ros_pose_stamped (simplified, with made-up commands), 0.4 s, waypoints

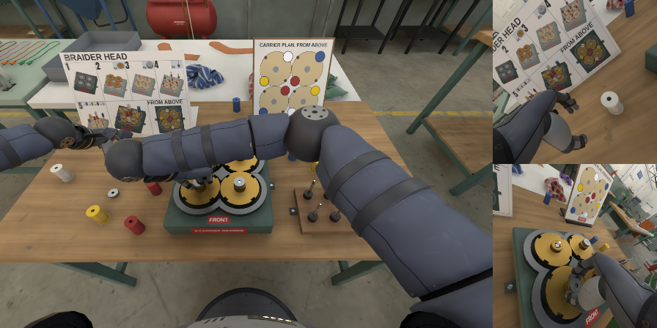R 429 133 110, 1 0 -100, 68 -73 1, 23, tips 16 28 124, 23 63 125, 6 67 125, -10 41 61, -22 40 56. L 570 419 61, 0 0 -100, -100 -4 0, 50, tips 15 -14 124, 24 -79 126, 6 -79 125, -10 -40 66, -21 -39 59. Base. Head 0 52. Camera 125 2 572, 62 0 -78, 0 -100 0
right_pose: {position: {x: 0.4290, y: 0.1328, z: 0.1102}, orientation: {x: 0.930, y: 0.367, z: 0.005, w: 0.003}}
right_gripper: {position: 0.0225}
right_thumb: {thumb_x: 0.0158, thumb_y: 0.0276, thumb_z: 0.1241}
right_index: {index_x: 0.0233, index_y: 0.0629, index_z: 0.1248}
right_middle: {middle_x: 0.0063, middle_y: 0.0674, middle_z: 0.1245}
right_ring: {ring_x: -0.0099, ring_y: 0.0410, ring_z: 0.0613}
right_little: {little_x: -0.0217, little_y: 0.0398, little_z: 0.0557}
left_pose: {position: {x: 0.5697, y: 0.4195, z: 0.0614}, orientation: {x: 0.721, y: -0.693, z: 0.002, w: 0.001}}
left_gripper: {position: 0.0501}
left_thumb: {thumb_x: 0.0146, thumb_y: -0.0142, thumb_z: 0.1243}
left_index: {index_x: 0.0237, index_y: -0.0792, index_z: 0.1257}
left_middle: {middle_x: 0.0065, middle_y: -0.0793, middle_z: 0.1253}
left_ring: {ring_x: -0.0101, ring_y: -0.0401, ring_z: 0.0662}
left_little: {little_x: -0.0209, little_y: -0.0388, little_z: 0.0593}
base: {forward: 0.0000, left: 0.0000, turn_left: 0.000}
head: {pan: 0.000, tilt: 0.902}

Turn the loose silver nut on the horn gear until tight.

right_pose: {position: {x: 0.4283, y: 0.1319, z: 0.1081}, orientation: {x: 0.931, y: 0.365, z: 0.001, w: 0.003}}
right_gripper: {position: 0.0234}
right_thumb: {thumb_x: 0.0154, thumb_y: 0.0262, thumb_z: 0.1243}
right_index: {index_x: 0.0233, index_y: 0.0639, index_z: 0.1247}
right_middle: {middle_x: 0.0066, middle_y: 0.0687, middle_z: 0.1248}
right_ring: {ring_x: -0.0100, ring_y: 0.0410, ring_z: 0.0613}
right_little: {little_x: -0.0213, little_y: 0.0398, little_z: 0.0561}
left_pose: {position: {x: 0.5698, y: 0.4185, z: 0.0611}, orientation: {x: 0.721, y: -0.693, z: 0.002, w: 0.001}}
left_gripper: {position: 0.0500}
left_thumb: {thumb_x: 0.0146, thumb_y: -0.0140, thumb_z: 0.1243}
left_index: {index_x: 0.0233, index_y: -0.0802, index_z: 0.1257}
left_middle: {middle_x: 0.0064, middle_y: -0.0802, middle_z: 0.1252}
left_ring: {ring_x: -0.0102, ring_y: -0.0401, ring_z: 0.0660}
left_little: {little_x: -0.0207, little_y: -0.0388, little_z: 0.0596}
base: {forward: 0.0001, left: 0.0000, turn_left: 0.000}
